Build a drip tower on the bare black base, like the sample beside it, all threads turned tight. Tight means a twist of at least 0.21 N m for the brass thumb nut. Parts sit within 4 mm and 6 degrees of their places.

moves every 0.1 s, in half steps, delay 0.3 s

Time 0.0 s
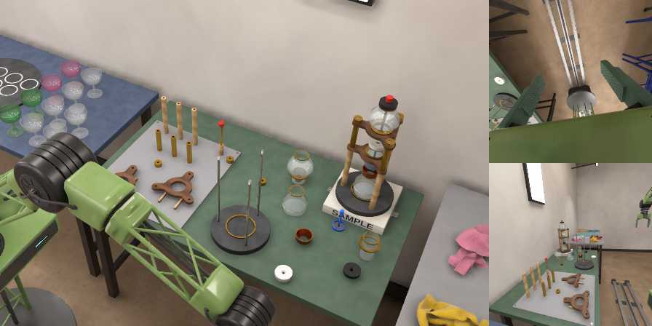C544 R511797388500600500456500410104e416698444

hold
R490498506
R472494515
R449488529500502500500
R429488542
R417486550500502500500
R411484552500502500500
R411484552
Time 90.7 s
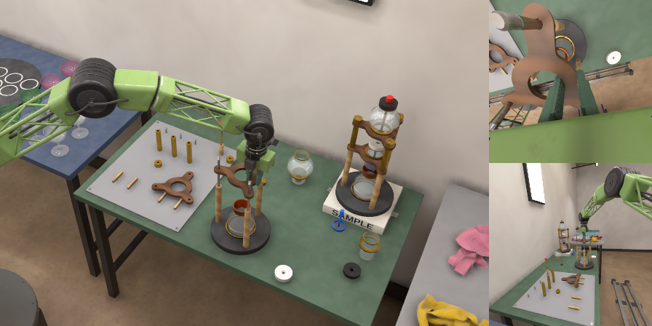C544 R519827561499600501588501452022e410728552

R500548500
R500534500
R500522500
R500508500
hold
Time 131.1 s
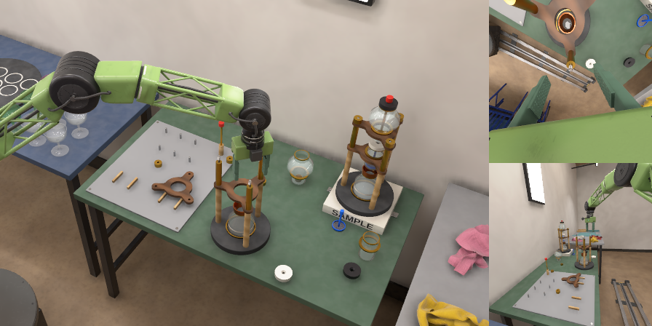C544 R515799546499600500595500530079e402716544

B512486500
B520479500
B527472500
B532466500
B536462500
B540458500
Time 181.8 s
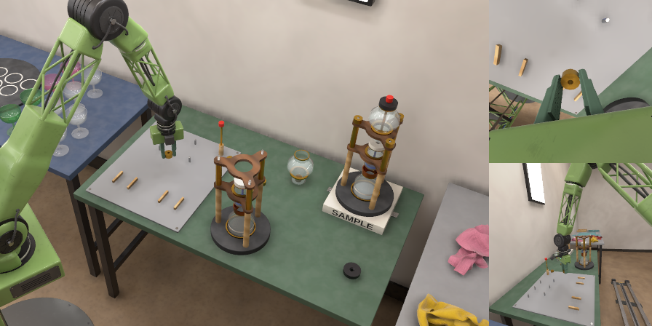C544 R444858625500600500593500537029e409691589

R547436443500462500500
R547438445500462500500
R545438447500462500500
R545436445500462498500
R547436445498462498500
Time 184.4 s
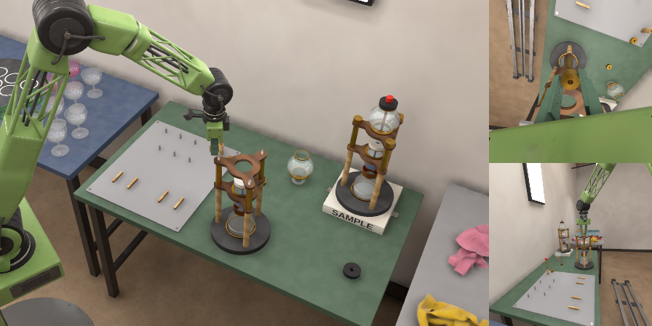C544 R488802573500600500493500600029e402669539

R504522498
R500524498
R500520500
R500516502
hold
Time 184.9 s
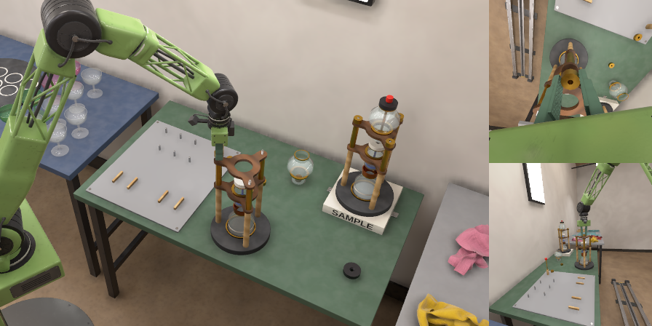C544 R491807571500600500493500600029e407671539

R500504500
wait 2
R500504502500534500500
R500504502500568500500
R500504502500580500500
R500504500500582500500
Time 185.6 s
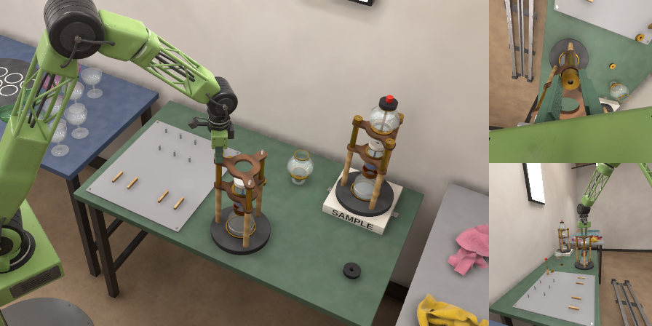C544 R491808571500600500493500600029e408672539

R500504502500584500500
R500504502500584500500
R500504502500582500500
R500504502500582500500
R500504502500582500500
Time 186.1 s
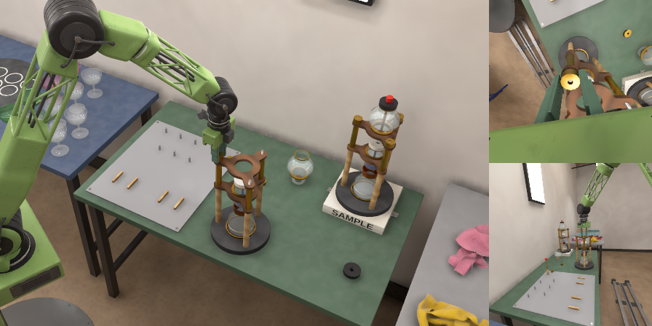C544 R491808571500600500565500576029e408672539

R500504502500582500500
R500504502500584500500
R500504502502584500500
R500504502502582500500
R500504502500582500500
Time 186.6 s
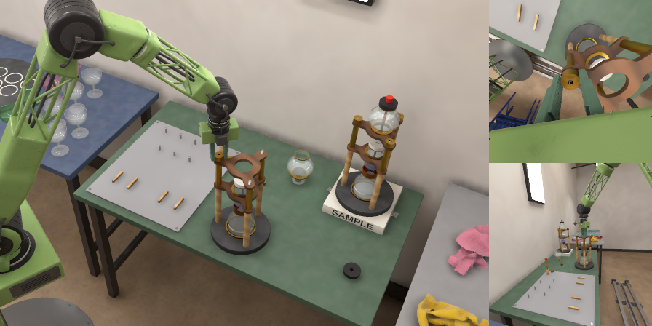C544 R491808571500600500598500518029e408672539

R500504502500582500500
R500504502500584500500
R500504502500584500500
R500504502502582500500
R500504502502582500500
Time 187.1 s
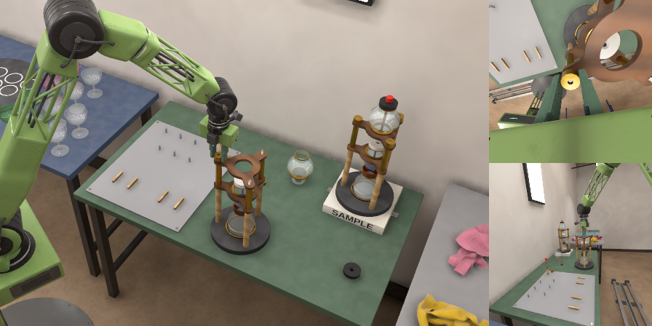C544 R491808571500600500583500445029e407672539

R500504502500582500500
R500504502502584500500
R500502502502584500500
R500502502500582500500
R500502502502582500500
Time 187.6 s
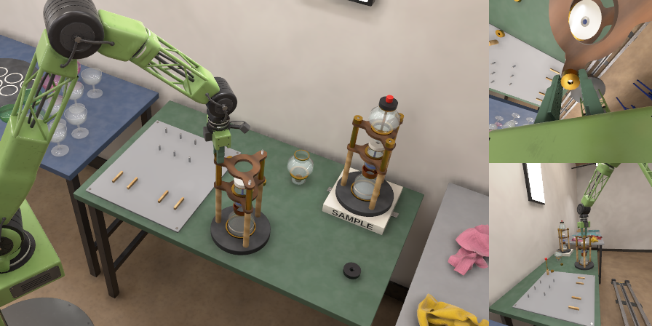C544 R491808571501600500515500401029e407672539

R500502502502582500500
R500502502502584500500
R500502502502584500500
R500502502502582500500
R500502502502582500500
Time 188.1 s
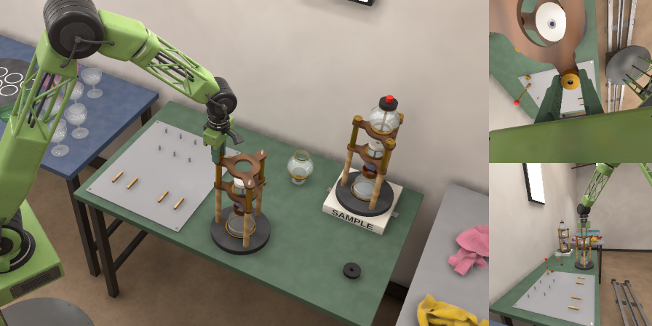C544 R491809571501600500448500414029e407672539

R500502500502582500500
R500502500502582500500
R500502500500582500500
R500502502500582500500
R500502502500582500500
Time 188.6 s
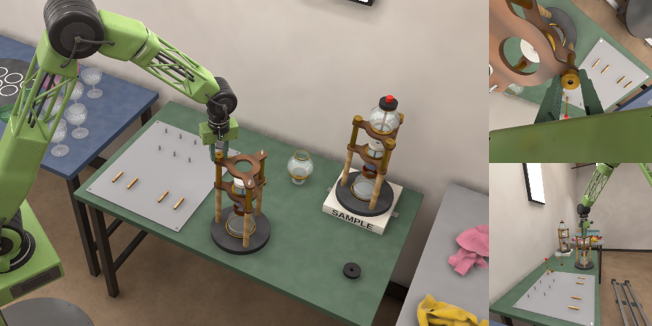C544 R491809571500600500402500482029e407672539

R500502500500582500500
R500502500500582500500
R500502500500582500500
R500502500500570500500
R500502500500540500500
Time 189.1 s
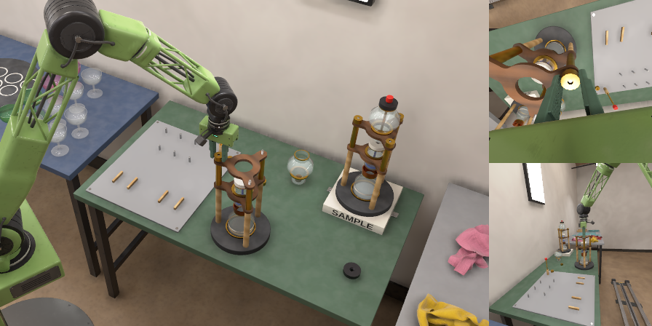C544 R491809571500600500413500548029e408672540

hold
hold
R500500502500500500510
R500500502500494500509
R500500500500466500500
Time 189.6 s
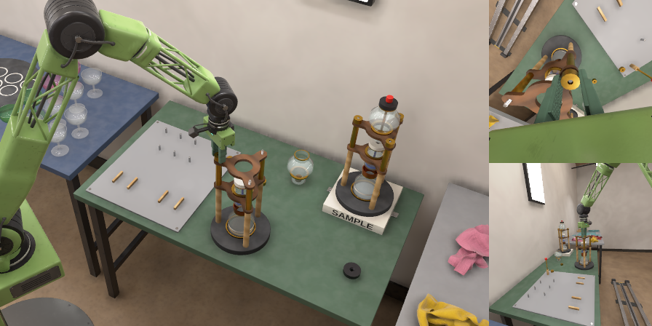C544 R491809571500600500445500584029e408672540

R500500498500434500500
R500500500500420500500
R500500500500418500500
R500500500500418500500
R500500500500418500500
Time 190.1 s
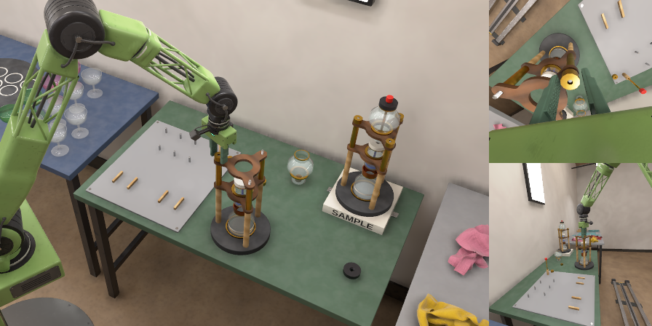C544 R491809571500600500427500568038e408672540

R500500500500418500500
R500500500500418500500
R500500500500418500500
R500500500500418500500
R500500500500418500500
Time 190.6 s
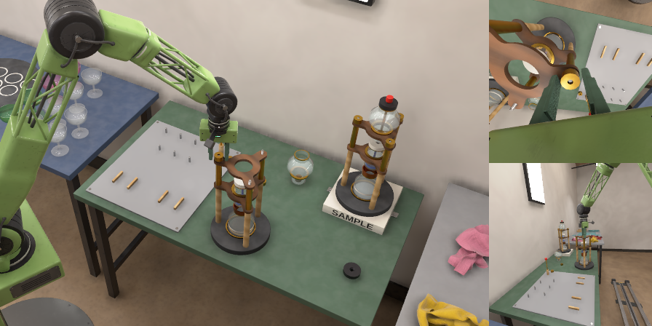C544 R491809572500600500401500490038e407672540

R500500500500418500500
R500500500500418500500
R500500500500418500500
R500500500500418500500
R500500500500418500500
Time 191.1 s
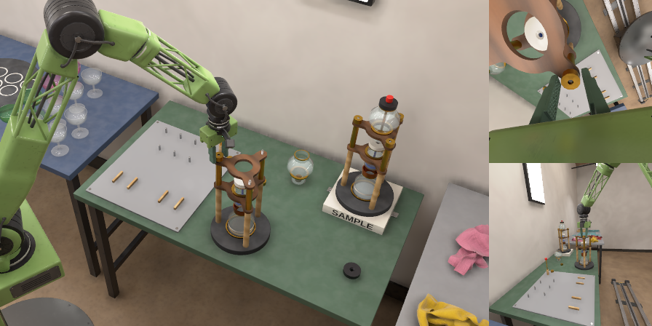C544 R491809572501600500430501429038e407672539

R500500500500418500500
R500500500500418500500
R500500500500418500500
R500500500500418500500
R500500500500418500500
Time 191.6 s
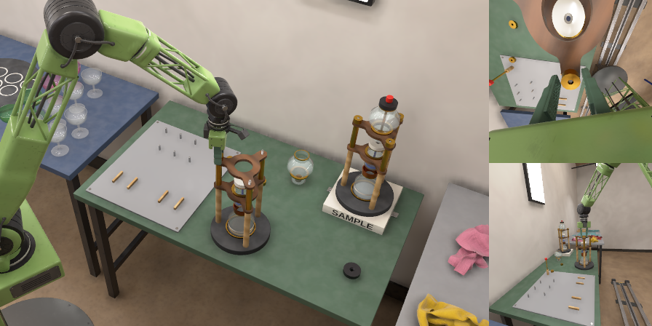C544 R491809572500600501507501400038e407672539

R500500500500418500500
R500500500500418500500
R500500500500418500500
R500500500500418500500
R500500500500418498500
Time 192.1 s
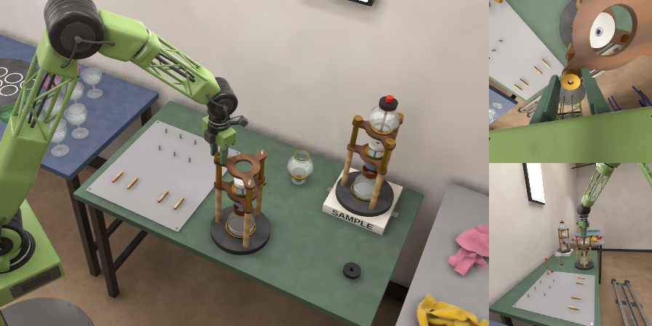C544 R491809572500600501574501433038e408672539

R500500500500418498500
R500500500500418500500
R500500500500418500500
R500500500500418500500
R500500500500418500500
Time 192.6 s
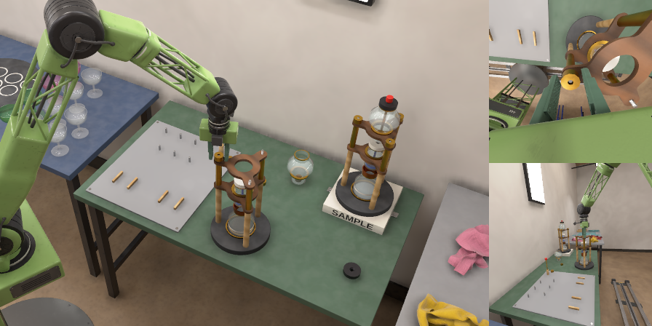C544 R491809571500600501600500496038e407672539

R500502500500418500500
R500500500500418498500
R500498500500418498500
R500500500498418500500
R500500500498430500500
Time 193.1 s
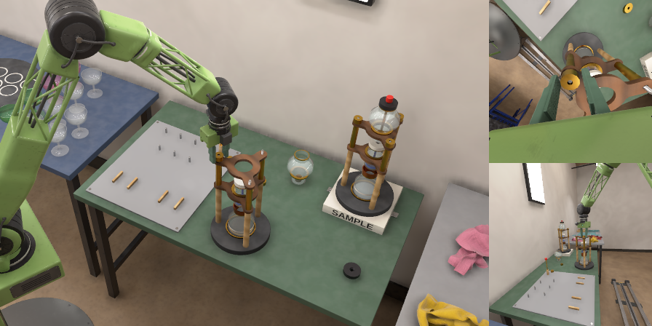C544 R491809571500600500569500572038e408672539

R500500500500462500500
R500500500
hold
R500500500500500500482
R500500500
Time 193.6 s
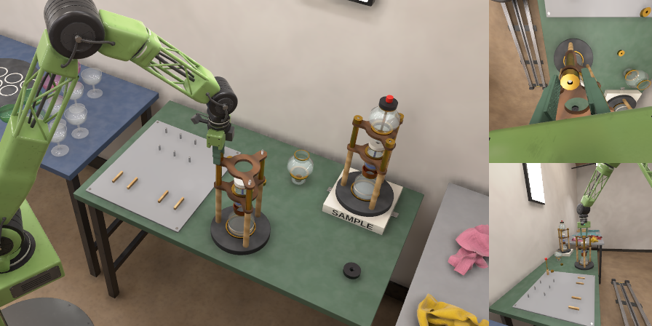C544 R491808571500600500520500598038e408672540

hold
hold
R500502500500502500500
R500502500500528500500
R500500502500560500500
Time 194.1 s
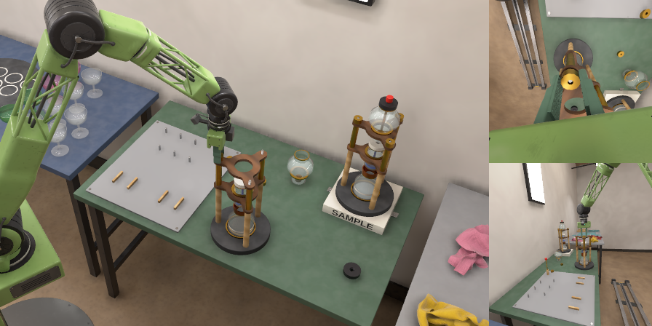C544 R491809571500600500520500598030e408672540

R500500502500578500500
R500500502500582500500
R500500500500584500500
R500500502500584500500
R500500502500582500500
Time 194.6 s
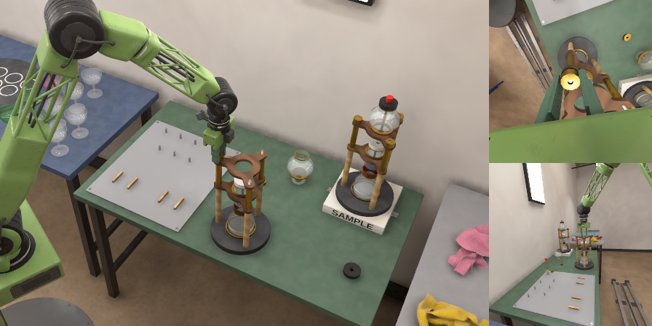C544 R491809571500600500554500584029e408672540

R500500502502582500500
R500500502502582500500
R500500502500582500500
R500500502500582500500
R500500502502582500500
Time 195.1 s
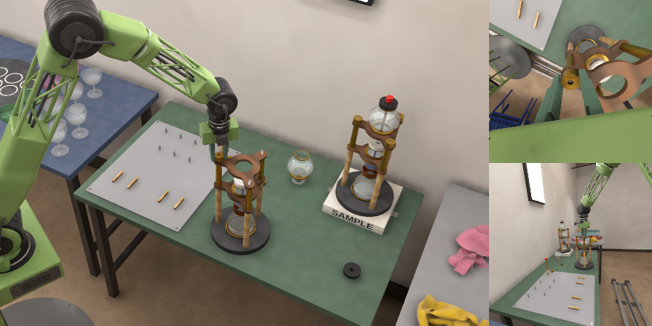C544 R491809571500600500597500522029e408672539

R500500502502582500500
R500500502500584500500
R500500502500584500500
R500500502502582500500
R500500502502582500500
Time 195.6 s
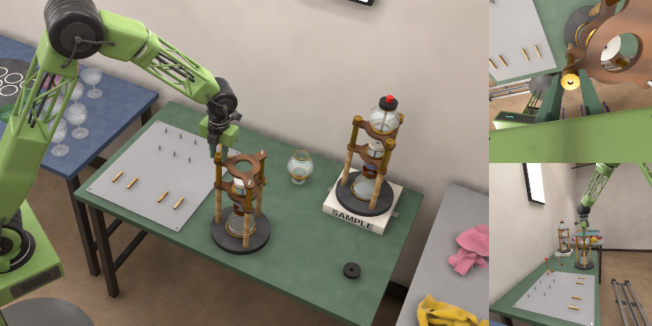C544 R491809571500600500586500449029e408672539

R500500502500582500500
R500500502502582500500
R500500502502582500500
R500500502500582500500
R500500502502582500500
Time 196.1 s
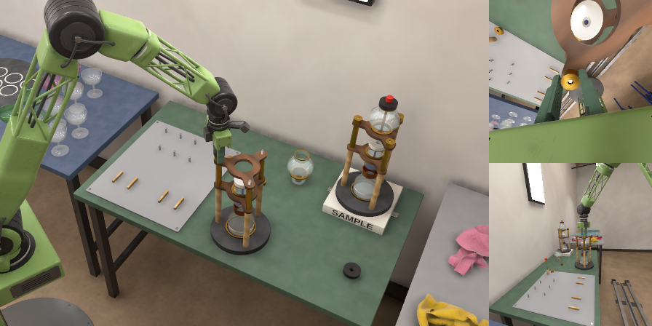C544 R491809571500600500525500403029e408672540

R500500502502582500500
R500500502500582500500
R500500502502582500500
R500500502502582500500
R500500500500584500500
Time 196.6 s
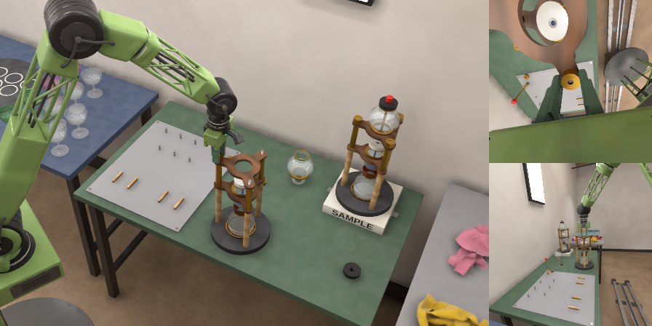C544 R491809571500600500451500413029e408672540

R500500502500584500500
R500500502502582500500
R500500502502582500500
R500500500500582500500
R500500500500582500500
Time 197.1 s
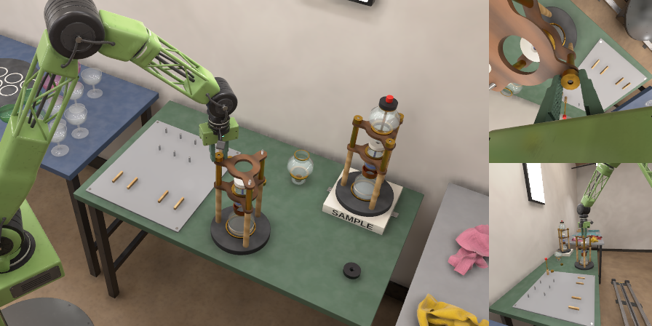C544 R491809571500600500404500472029e408672540

R500500502500582500500
R500500502500582500500
R500500502500582500500
R500498500500576500500
R500498500500546500500
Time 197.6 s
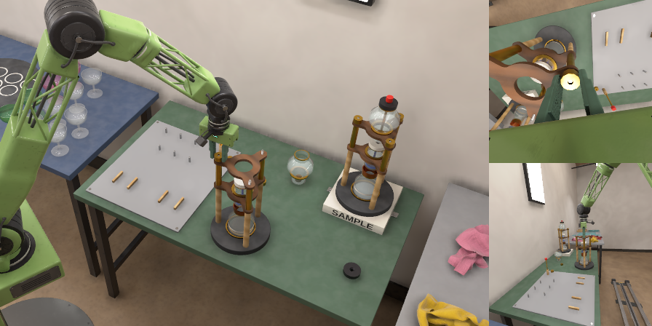C544 R491809571500600500411500546029e408672540

hold
hold
R500498502500500500510
R500498502500500500509
hold
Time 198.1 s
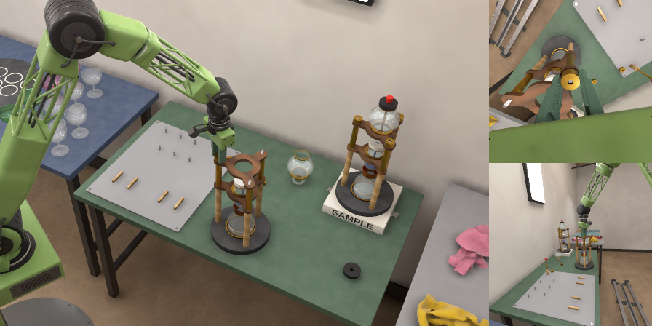C544 R491809571500600500445500584029e408672540

hold
hold
R500500498500478500500
R500500498500446500500
R500500500500424500500
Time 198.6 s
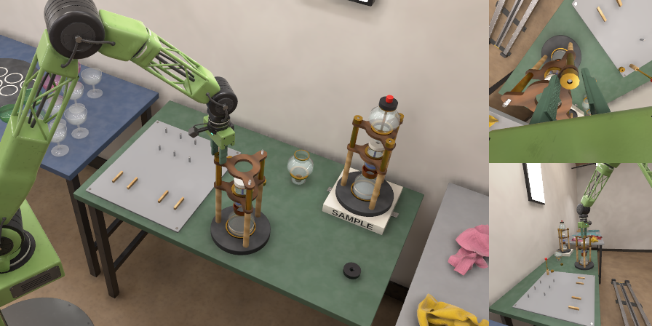C544 R491809572500600500445500584038e408672540

R500500502500418500500
R500500500500418500500
R500500500500418500500
R500500500500418500500
R500500500500418500500
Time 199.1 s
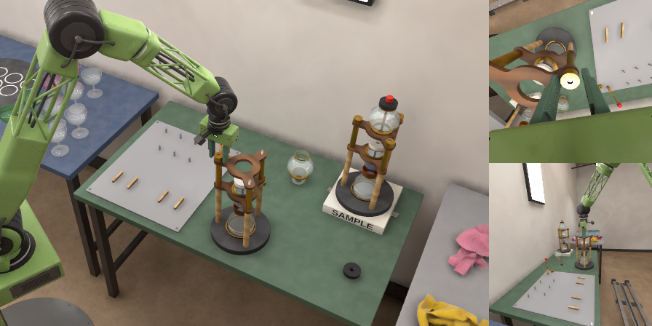C544 R491809572500600500409500541038e408672540

R500500500500418500500
R500500500500418500500
R500500500500418500500
R500500500500418500500
R500500500500418500500
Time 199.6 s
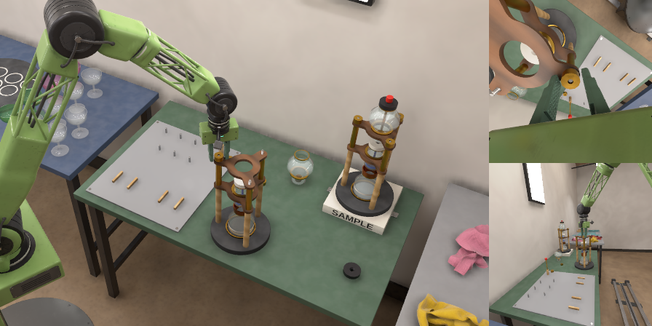C544 R491809572500600500406500465038e407672540

R500500500500418500500
R500500500500418500500
R500500500500418500500
R500500500500418500500
R500500500500418500500
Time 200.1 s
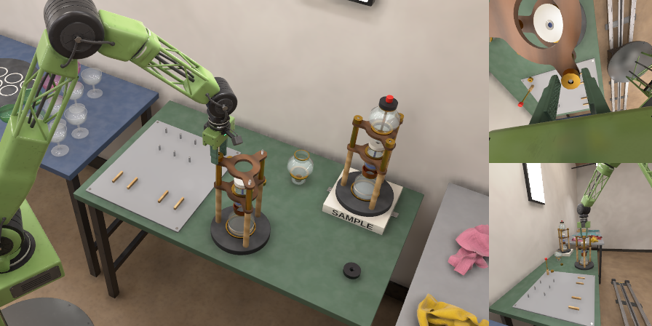C544 R491809572500600500457500410038e407672539

R500500500500418500500
R500500500500418500500
R500500500500418500500
R500500500500418500500
R500500500500418500500
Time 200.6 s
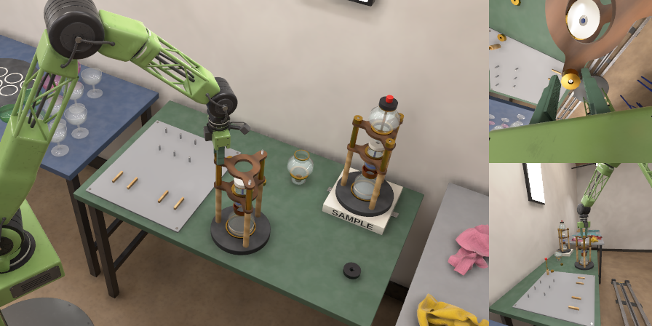C544 R491809572500600501539501408038e408672539

R500500500500418500500
R500500500500418500500
R500500500500418500500
R500500500500418498500
R500500500500418498500
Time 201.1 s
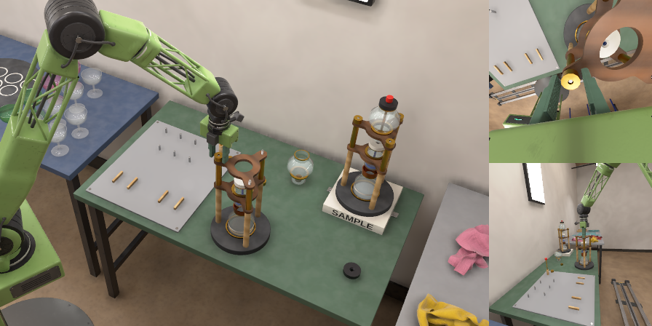C544 R491809572500600501589501454038e408672539

R500500500500418500500
R500500500500418500500
R500500500500418500500
R500500500500418500500
R500500500500418500500
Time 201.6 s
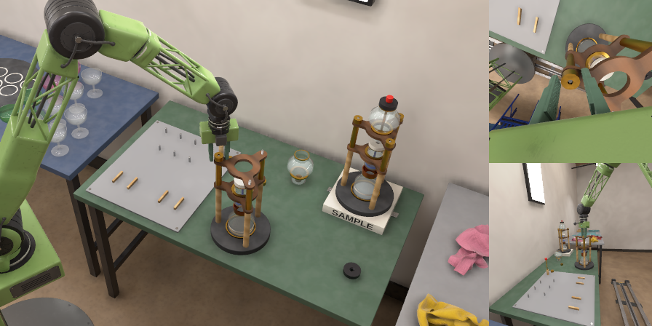C544 R491809572500600501593500536038e408672539

R500500500500418500500
R500500500500418498500
R500502500500422498500
R498500500500448500500
R500500500
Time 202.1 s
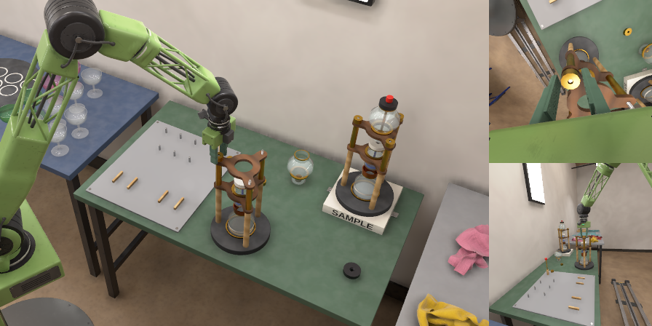C544 R491809572500600500549500587038e408672539

hold
hold
R500500500500500500482
hold
hold
hold
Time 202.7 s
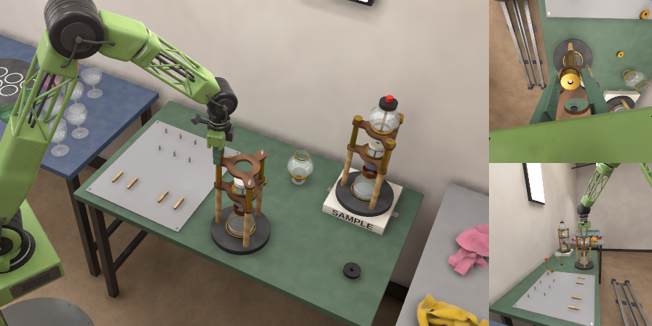C544 R491809571500600500520500598038e408672539

hold
hold
R500500500500516500500
R500500500500548500500
R500500500500572500500
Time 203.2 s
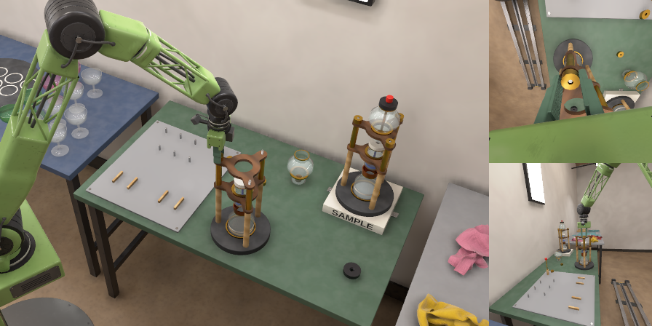C544 R491809571500600500520500598029e408672539

R500500500500582500500
R500500500500582500500
R500500500500582500500
R500500502500582500500
R500500502500582500500
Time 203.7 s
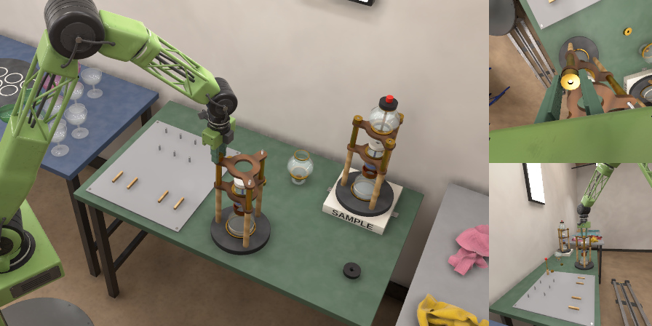C544 R491809571500600500562500579029e408672539

R500500500500582502500
R500500500500582502500
R500500500500582500500
R500498502500582500500
R500498502500582500500
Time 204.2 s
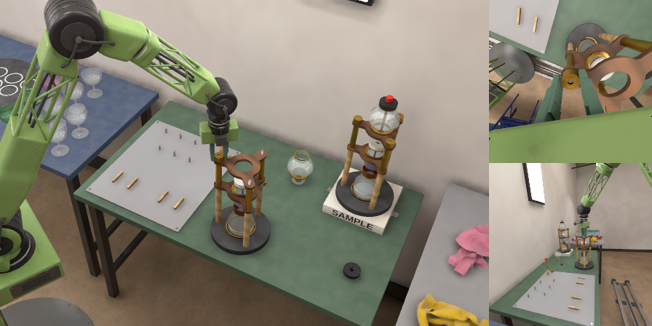C544 R491809571500600500600500506029e408672539

R500498502500582500500
R500498500502582500500
R500498500502582500500
R500498502500584500500
R500498502500584502500
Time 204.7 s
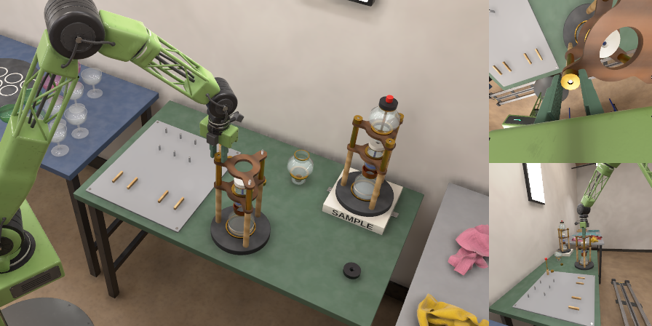C544 R491809571500600500576500435029e408672539

R500498502502582500500
R500498502502582500500
R500498502502582500500
R500498502502582500500
R500498502502582500500
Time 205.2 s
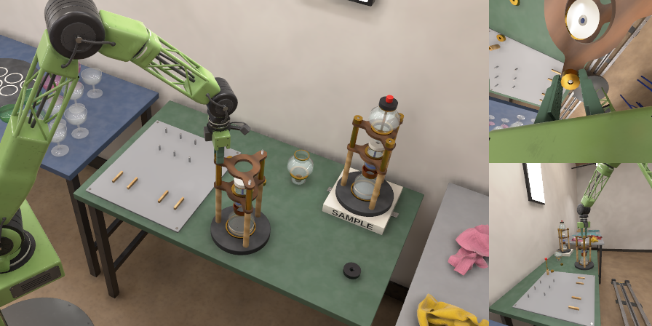C544 R491809571500600500516500401029e408672539

R500498502502582500500
R500498502502582500500
R500498502502582500500
R500498502502582500500
R500498502502582500500
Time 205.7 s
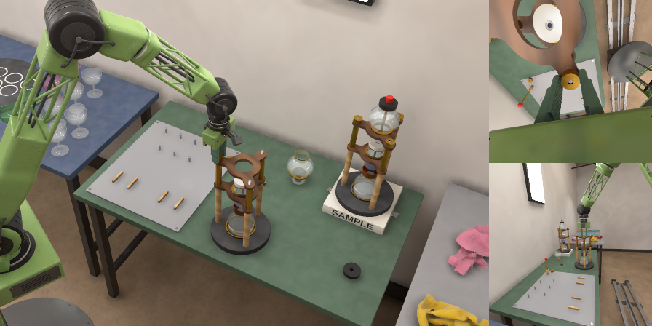C544 R491809571500600500443500418029e408672540

R500498502502584500500
R500498502500584500500
R500498502500582500500
R500498502500582500500
R500498502500582500500
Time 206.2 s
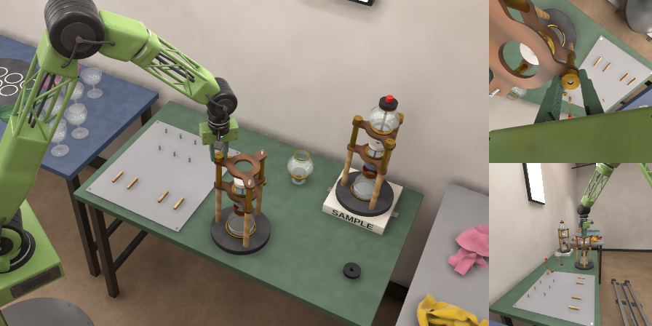C544 R491809571500600500402500481029e408672540

R500498502500582500500
R500498502500582500500
R500498502500582500500
R500498502500558500500
R500498502500524500500
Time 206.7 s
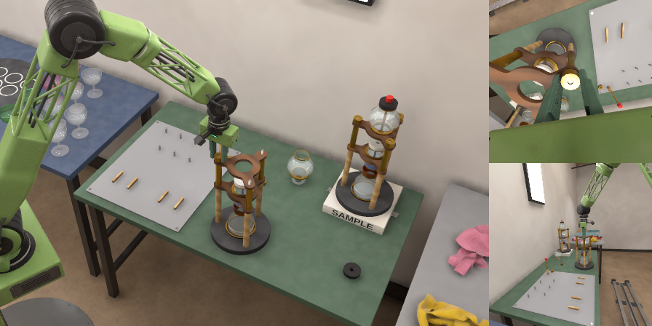C544 R491809571500600500420500561029e408672540

hold
hold
R500498502500500500510
R500496502500500500509
hold
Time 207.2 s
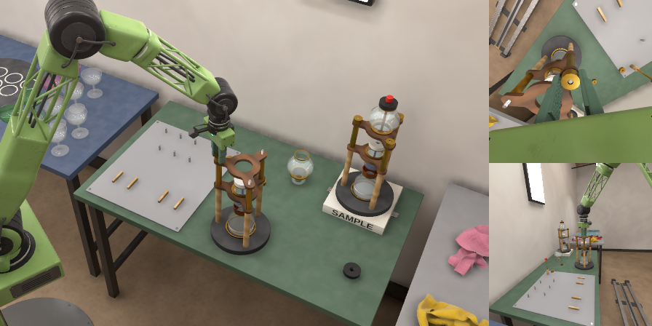C544 R491809571500600500445500584029e408672540

hold
R500500498500490500500
R500500498500458500500
R500500500500430500500
R500500500500420500500
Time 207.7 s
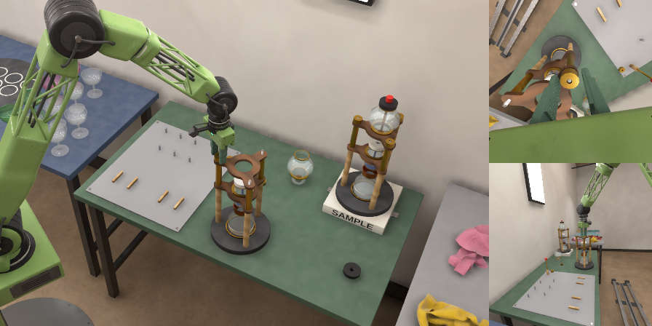C544 R491809572500600500445500584038e408672540

R500500500500418500500
R500500500500418500500
R500500500500418500500
R500500500502418500500
R500500500502418500500
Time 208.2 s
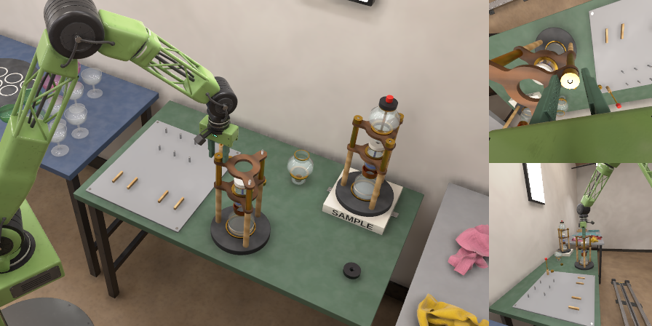C544 R491808571500600500408500539038e407672540

R500500500500418500500
R500500500500418500500
R500500500500418500500
R500500500500418498500
R500500502500418498500
